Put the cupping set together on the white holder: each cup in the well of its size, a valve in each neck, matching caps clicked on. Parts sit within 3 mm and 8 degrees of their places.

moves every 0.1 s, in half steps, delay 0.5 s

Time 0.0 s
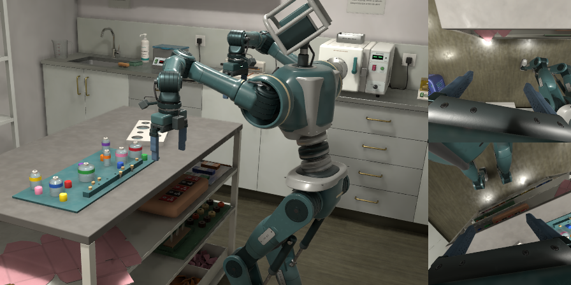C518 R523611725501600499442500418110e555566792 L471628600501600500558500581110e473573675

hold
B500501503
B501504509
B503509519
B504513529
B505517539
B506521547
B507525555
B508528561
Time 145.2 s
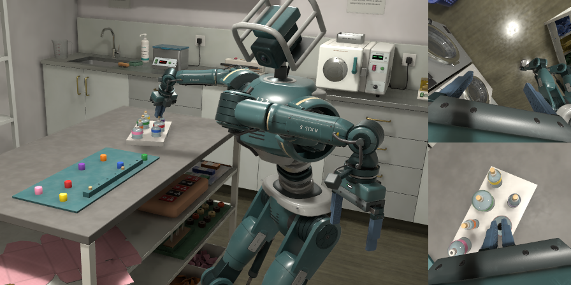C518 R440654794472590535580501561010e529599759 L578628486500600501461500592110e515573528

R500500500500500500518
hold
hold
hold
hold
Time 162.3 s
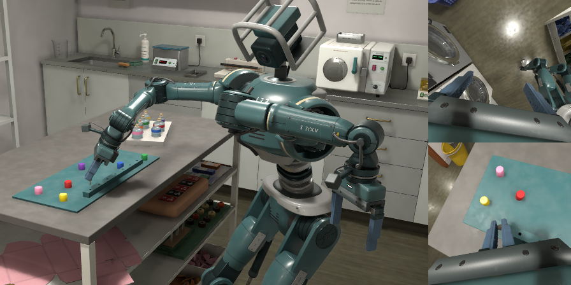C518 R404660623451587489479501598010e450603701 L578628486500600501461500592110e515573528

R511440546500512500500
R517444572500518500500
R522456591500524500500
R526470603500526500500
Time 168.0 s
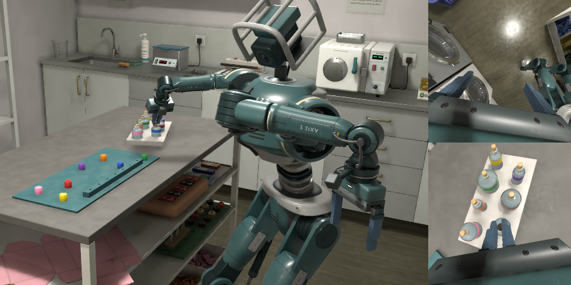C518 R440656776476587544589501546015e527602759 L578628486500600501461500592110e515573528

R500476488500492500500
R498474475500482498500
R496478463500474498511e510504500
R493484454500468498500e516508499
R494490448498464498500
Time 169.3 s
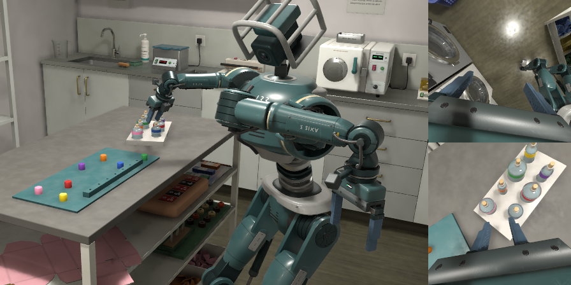C518 R438649759462587531564500577039e532602759 L578628486500600500461500592110e515572528

R497500447498462500500
R497500447500464498500
R497502447500464498500e488506500
R497504445498462498500
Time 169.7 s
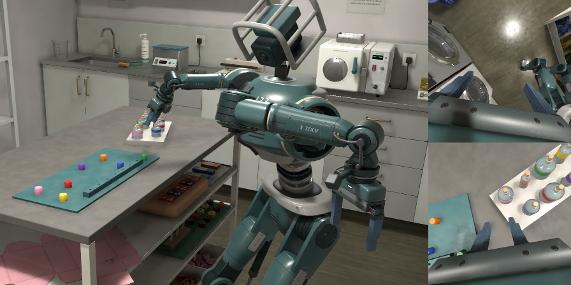C518 R437649748456588520540499592039e533602758 L578628486500600501461500592110e515573528

R499506445498462500500
R499508445498462498500
R499510445498462498500
R497512445500462498500
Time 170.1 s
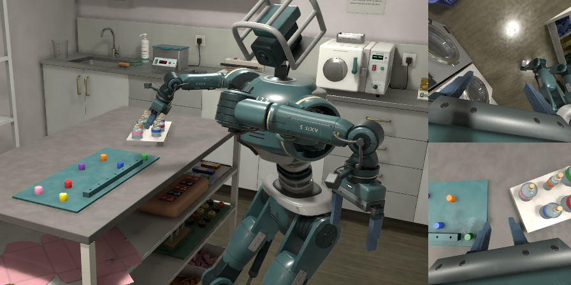C518 R437649736454588507513499599039e533601759 L578628486500600500461500592110e515572528

R499516447500462498500
R501522447498462498500e474504500
R500532451498466500500
R499538457500470500500
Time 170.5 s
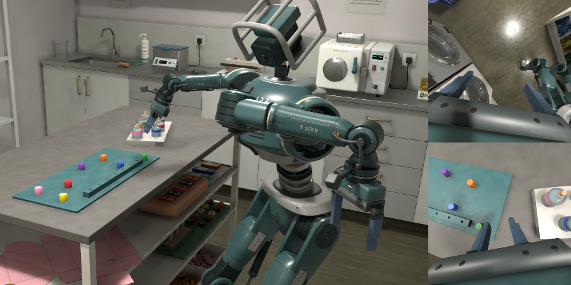C518 R437650724455589493485500599039e530602759 L578628486500600501461500592110e515572528

R501542470500480498500
R501542484500490500500
R501530494500496500500
R500516500
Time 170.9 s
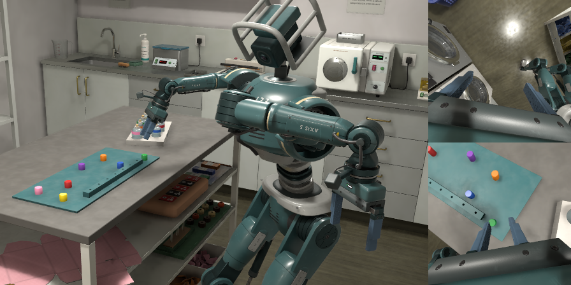C518 R436654713460590481457500590039e524601759 L578628486500600501461500592110e515573528

R500508502
R500506500
R500502500
hold
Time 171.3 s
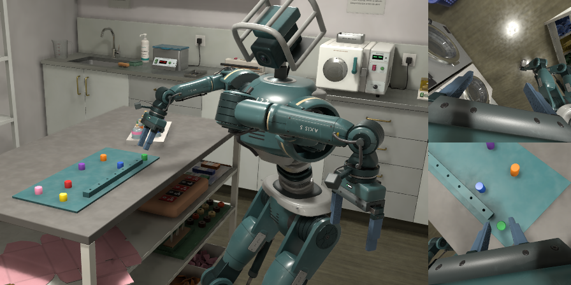C518 R436662706464590474444501583039e519601759 L578628486500600501461500592110e515573528

hold
hold
R500512500
R500524500
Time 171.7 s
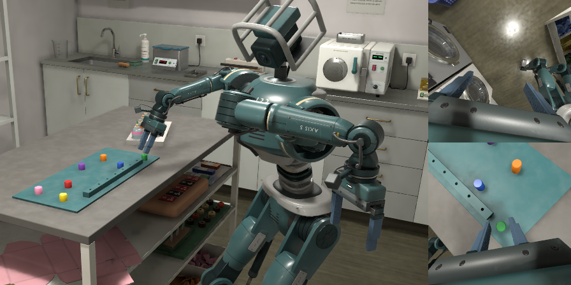C518 R436665706464590474443501582039e519601759 L578628486500600501461500592110e515573528

R500526500
R500522500
R500516502
R500510502
hold
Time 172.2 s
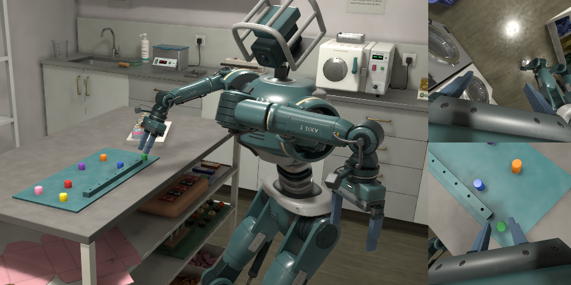C518 R436666706464590474443501582039e519600759 L578628486500600501461500592110e515573528

hold
R500500498500500500461
hold
hold
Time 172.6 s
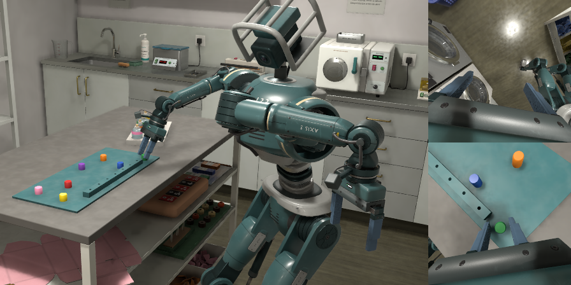C518 R436670706464590474443501582039e517600759 L578628486500600501461500592110e515573528

hold
hold
hold
R500498500
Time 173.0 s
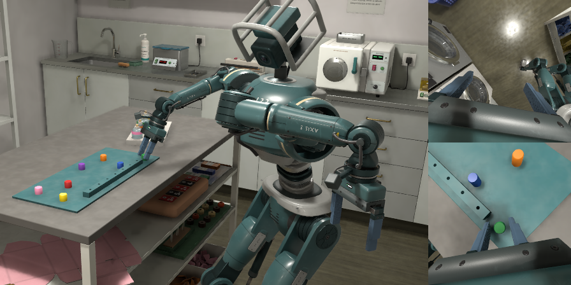C518 R436671706464590474443501582034e517600759 L578628486500600501461500592110e515573528

R500488500e510508502
R500476500
R500462500
R500456500
R500470500
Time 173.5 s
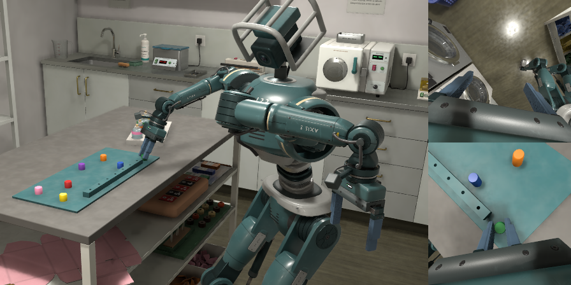C518 R436671706464590474443501582022e517600759 L578628486500600501461500592110e515573528

hold
hold
R500500500
R500498500
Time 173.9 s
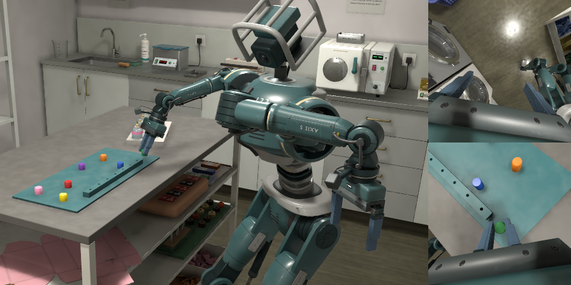C518 R436665706464590474443501582022e519601759 L578628486500600501461500592110e515573528

R500484502
R499468506500502500500
R499448520498508500500
R496436538498514500500
R491438565500524500500e526510500
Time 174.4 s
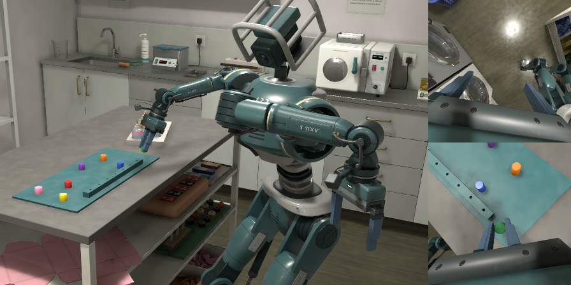C518 R436662706464590474443501582022e519601759 L578628486500600501461500592110e515573528

R488450585500532500500e528508501
R488466595500536500500e526504500
R488478599500536500500e518502499
R487488601502536500500e512504498
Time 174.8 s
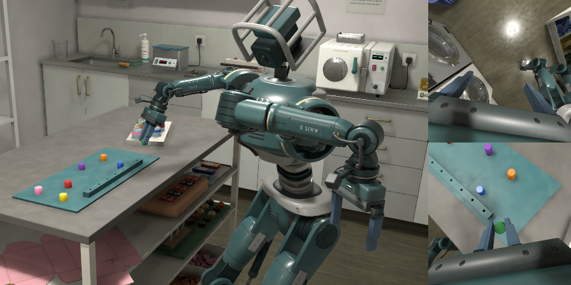C518 R436654709463589475446501584022e521601759 L578628486500600501461500592110e515573528

R488494599502536500500e510502500
R488500599500536500500
R490500600500538500500
R488498599502538500500
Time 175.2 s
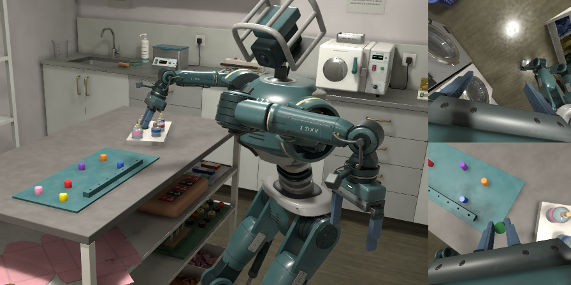C518 R434645727458590484467501595022e527602759 L578628486500600501461500592110e515573528

R490502600502536498500e490498500
R490502600500536500500e482500501
R490502598500536500500e478498500
R490502598502536500500e476496500
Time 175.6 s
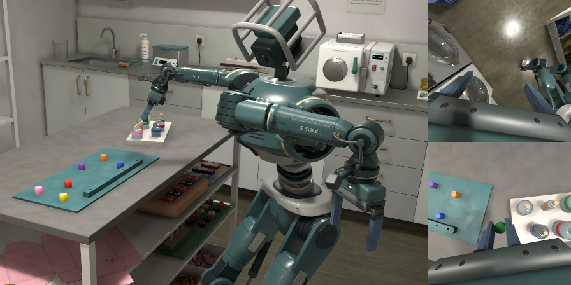C518 R431643749456589496494502600022e529603759 L578628486500600501461500592110e515573528

R490504596502536500500e472494499
R491508590502534500500e468496499
R493510580502530500500e466498498
R494514564502524500500
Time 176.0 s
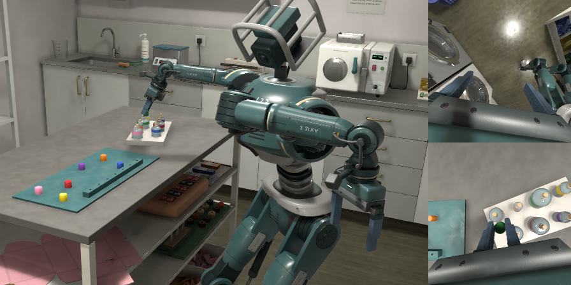C518 R428644770457590508521502598022e527602759 L578628486500600501461500592110e515573528

R496514550502518500500
R497516532500512500500
R499518520500508500500
R498518510
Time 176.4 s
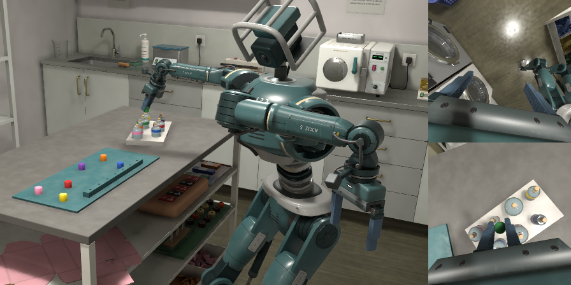C518 R426645790460590519545501589022e521601759 L578628486500600501461500592110e515573528

R500514502
R500508500
R500504500
hold
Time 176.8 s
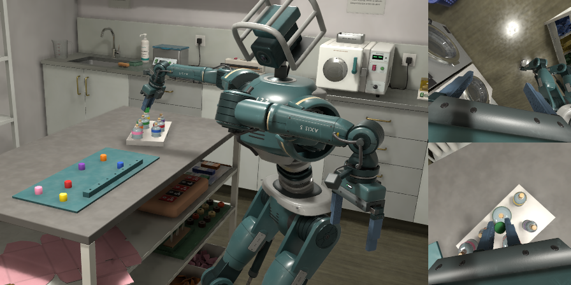C518 R425648800463590524556501583022e515600758 L578628486500600501461500592110e515573528

hold
hold
R489502508
R477504517
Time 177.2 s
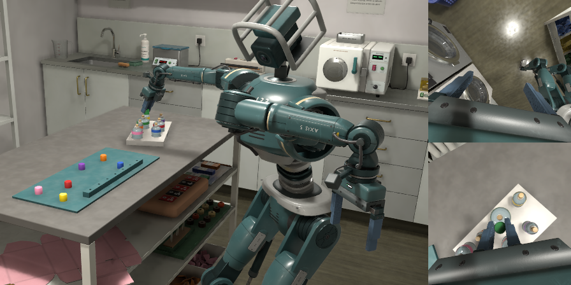C518 R425651801463590525556501583022e515600758 L578628486500600501461500592110e515573528

R475506516
R484508512
R493512505
R500518502
R500522500
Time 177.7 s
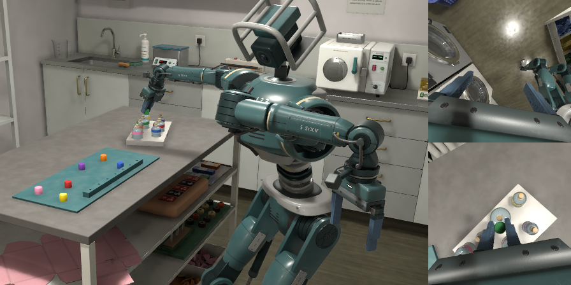C518 R424651801463590524556501583022e513600758 L578628486500600501461500592110e515573528

R500520500
R500520500
R500522500
R502524500
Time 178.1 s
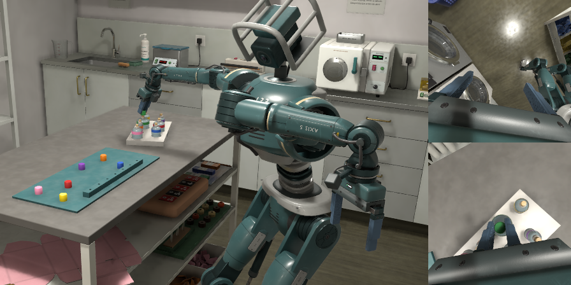C518 R420653804463590524556501583022e508600757 L578628486500600501461500592110e515573528

R502530500
R502532500
R502530500
R502520500
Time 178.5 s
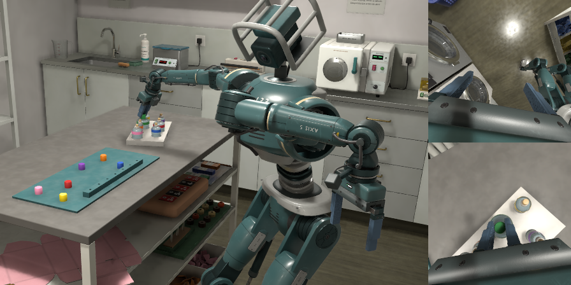C518 R420657804463590524556501583022e507600757 L578628486500600501461500592110e515573528

R502508500
R502498500
R502490498
R500488498
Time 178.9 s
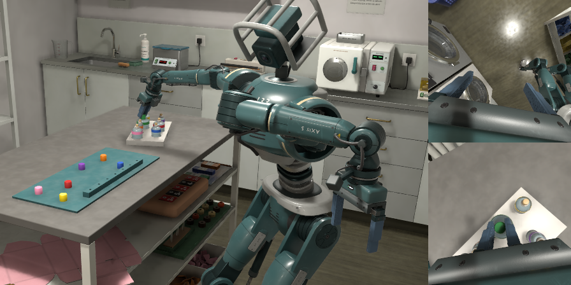C518 R420657804461589525556501583022e508600757 L578629486500600501461499592110e515573528

hold
hold
hold
R502506500
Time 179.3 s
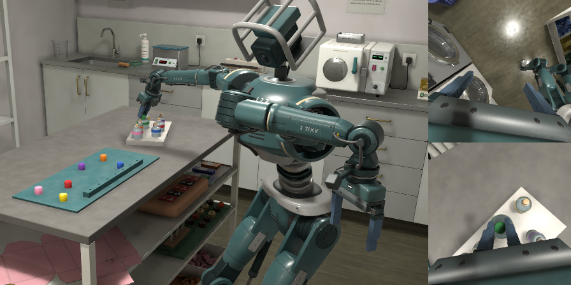C518 R420657804463589524556501583022e508600757 L578628486500600501461500592110e515573528

R502512500e496510499
Re500508500
hold
hold
hold
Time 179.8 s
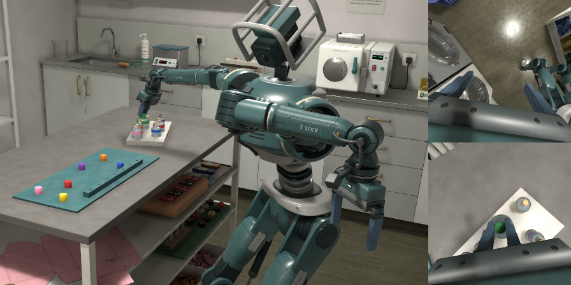C518 R420656804463590525556501583022e508600757 L578628486500600500461500592110e515573528

R500500498500500498516
hold
R500500500
hold
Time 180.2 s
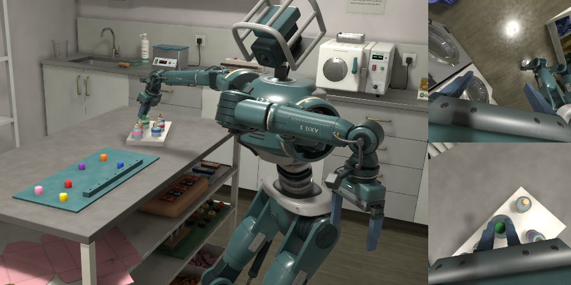C518 R420657804463589524556501583022e508601757 L578628486500600501461500592110e515573528

hold
hold
R500484500
R499470494
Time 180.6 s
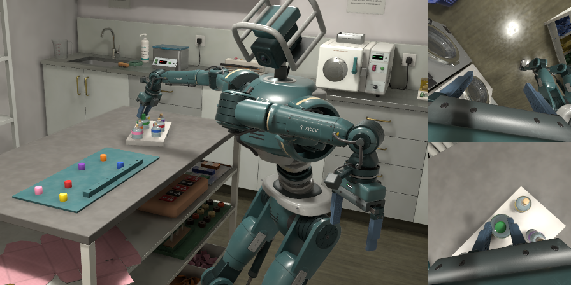C518 R421657804463590525556500583038e508601757 L578628486500600501461500592110e515573528

R493468466500498502500
R484474437500496502500
R478482413502496502500
R474490398502496502500
R475496393500494502500e498500500
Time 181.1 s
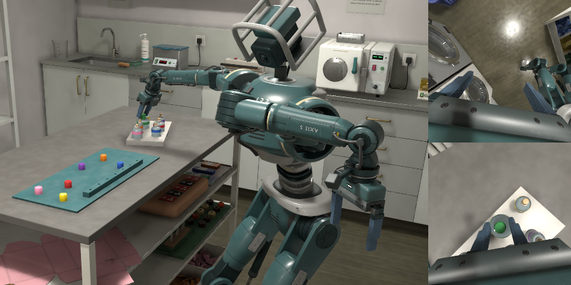C518 R420656804463590525556500583038e508601757 L578628486500600500461500592110e515573528

R473498392500494500500e492506497
R473498394500494502500
R473500392500494502500
R475500393502494502500
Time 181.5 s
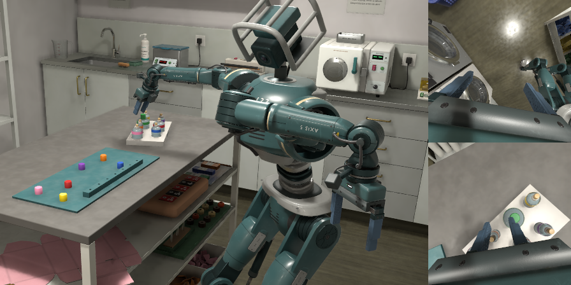C518 R418650792462589524555501584038e511600758 L578628486500600500461500592110e515573528

R473500392502494502500
R475500395500494500500
R475500393500492500500
R475500393500494502500
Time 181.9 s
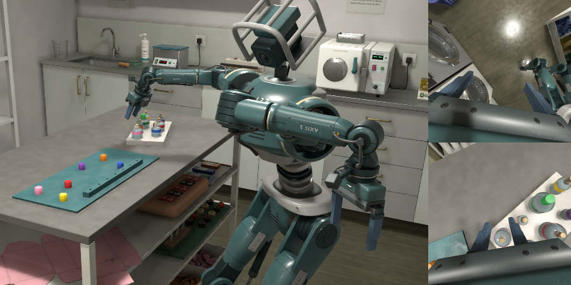C518 R412649769460589523551501586038e510600757 L578628486500600500461500592110e515573528

R475504393502494502500
R475508395502494502500
R474512400500494502500
R478520413500494502500
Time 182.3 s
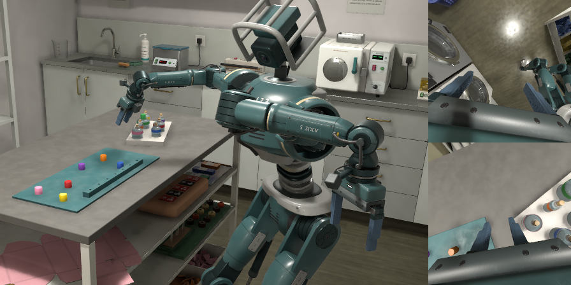C518 R407650746458588522547501588038e502599756 L578628486500600500461500592110e515573528

R482526426
R487534441500496500500
R489538456
R494540473500498502500
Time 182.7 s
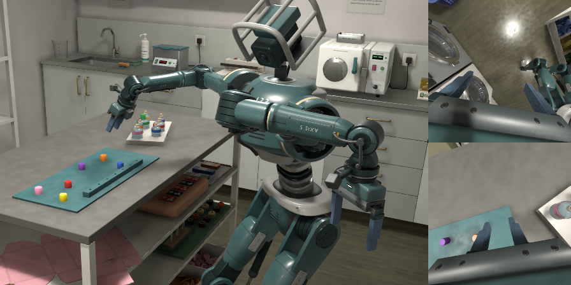C518 R402650723456587521543500590038e490598751 L578628486500600501461500592110e515573528

R496540485
R499530494e491500494
R500516500
R500506500500500500500
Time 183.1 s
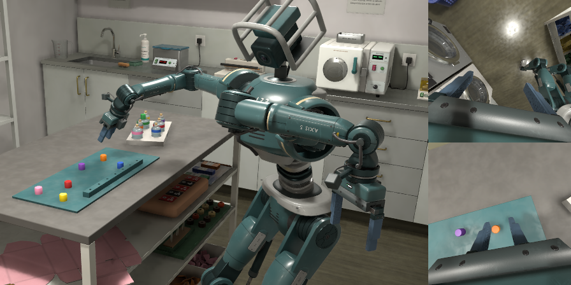C518 R398656706454587520540500592038e480599744 L578628486500600501461500592110e515573528

hold
R500502500
hold
hold
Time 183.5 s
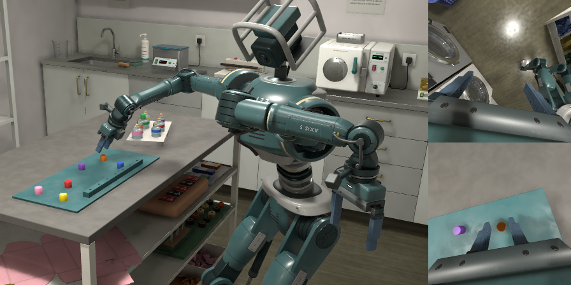C518 R397664702454587519540501592038e476601742 L578628486500600501461500592110e515573528

R500512502
R500526502
R500530500
R500524500
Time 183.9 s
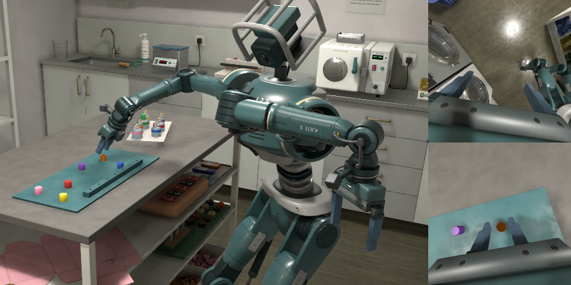C518 R397665702454587519540501592038e476600742 L578628486500600501461500592110e515573528

R500514500
R500508500
hold
hold
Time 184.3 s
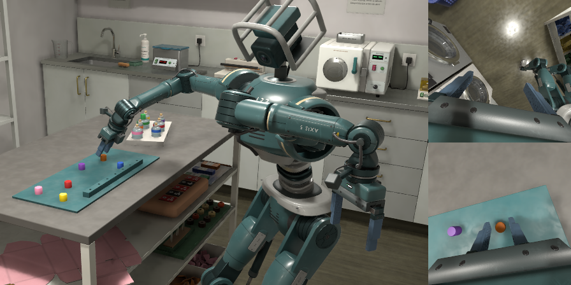C518 R397668703454587519540501592038e476601741 L578628486500600501461500592110e515573528

R500500500500500500461
hold
hold
hold
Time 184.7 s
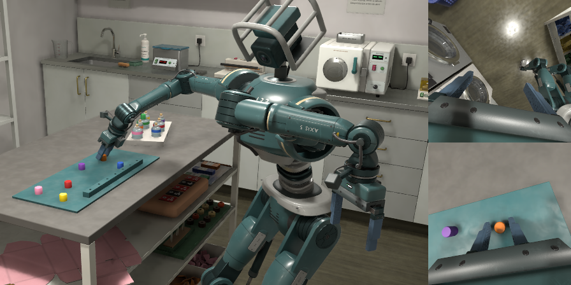C518 R397671703454587519540501592038e475602741 L578628486500600501461500592110e515573528

hold
hold
R500498500
R500488500
R500476500
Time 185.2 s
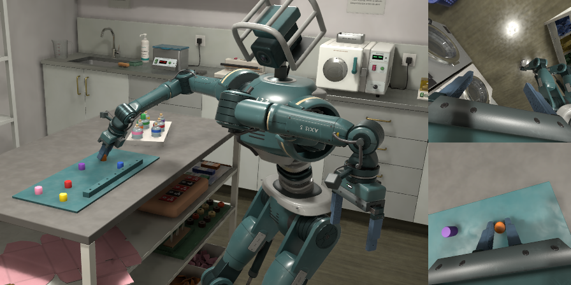C518 R397671703454587519540501592023e475602741 L578628486500600501461500592110e515573528

R502462500
R500456500
R500470500
hold
hold
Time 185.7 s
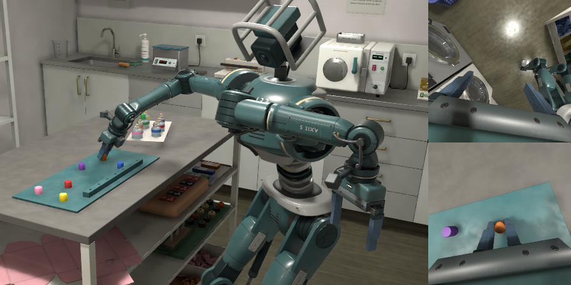C518 R397670703454587519540501592023e476602741 L578628486500600501461500592110e515573528

hold
R500486502
R501468504
R508448515
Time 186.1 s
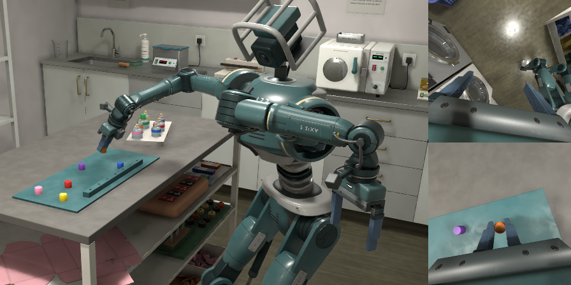C518 R398663703454587519539501592023e477600742 L578628486500600501461500592110e515573528

R513438533500502500500
R519438556
R528446576500504498500
R532462590
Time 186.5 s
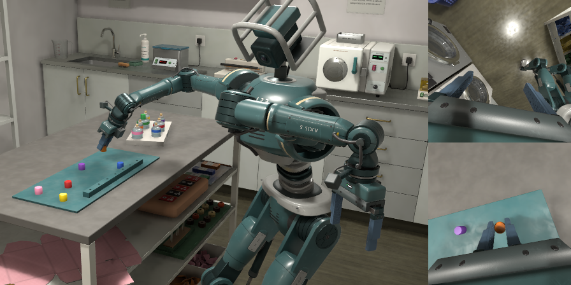C518 R397661703454587519539501592023e477600742 L578628486500600501461500592110e515573528

R533476597500504500500
R534486599500504500500
R536494599500504500500e569510525
R536498599500504500500e567514521 Le500504498
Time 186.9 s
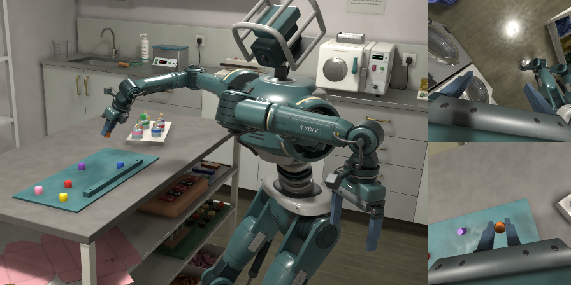C518 R401648712454586520540501592023e483598747 L578628486500600501461500592110e515573528

R534500599500504500500
R534502599500504500500
R536504599500504500500
R535502597500504500500
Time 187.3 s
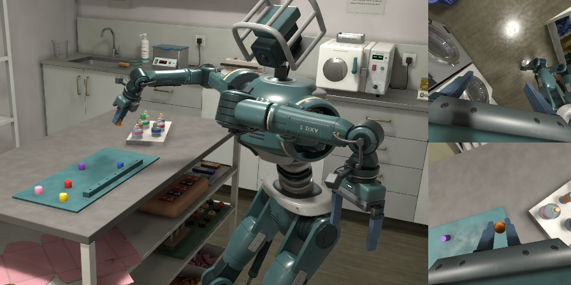C518 R408643732455587521543500590023e498598754 L578628486500600501461500592110e515573528

R533506593502504500500
R529510582502504500500e534510502
R527512571500504500500
R521512558
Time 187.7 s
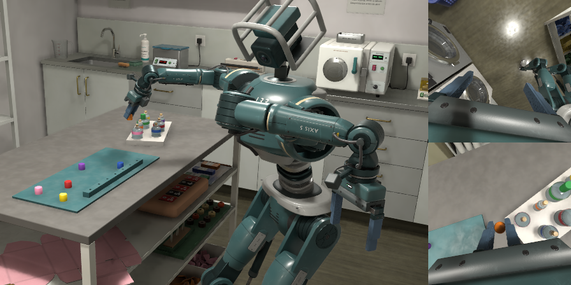C518 R415643754455587522545501589023e512600758 L578628486500600501461500592110e515573528

R517516545
R509516530
R505518517500502500500
R503518509
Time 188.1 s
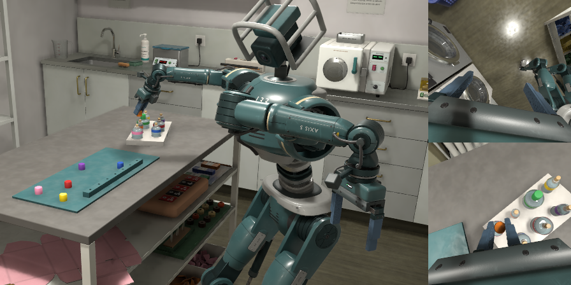C518 R422645772455586524548501588023e521602759 L578628486500600500461500592110e515573528

R502514502
R500508500
hold
hold
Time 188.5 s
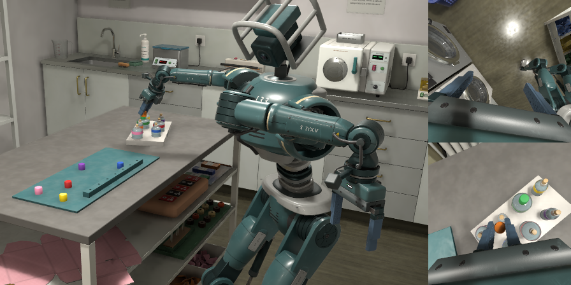C518 R425648781455586524549501587023e524602759 L578628486500600501461500592110e514573528

hold
R485504508
R473506516
R473506514
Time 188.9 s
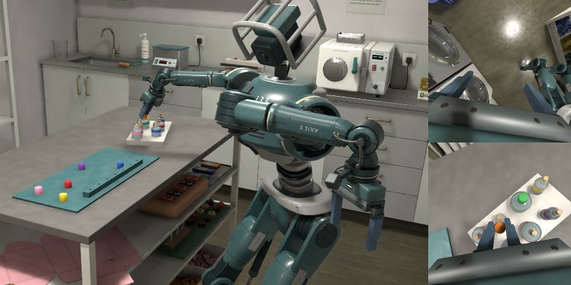C518 R425650782456586524549501587023e524602759 L578628486500600501461500592110e514573528

R482506509
R493512505
R498520502
R500520500
R500518500e500508500
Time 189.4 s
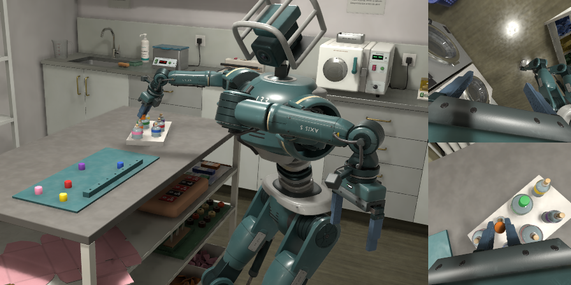C518 R422651783456586524549501587023e521602759 L578628486500600501461500592110e514573528

R500520500
R500522500
R502526500
R502532500
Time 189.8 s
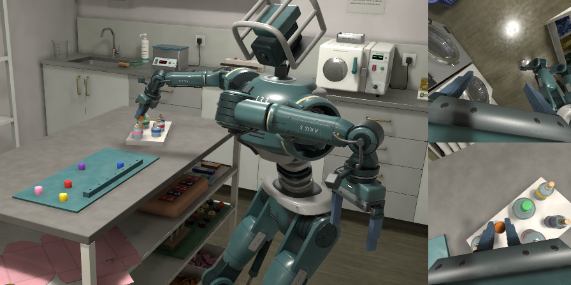C518 R420654785456586524549501587023e518601759 L578628486500600501461500592110e514573528

R502534500
R500532500
R500522500
R502510500
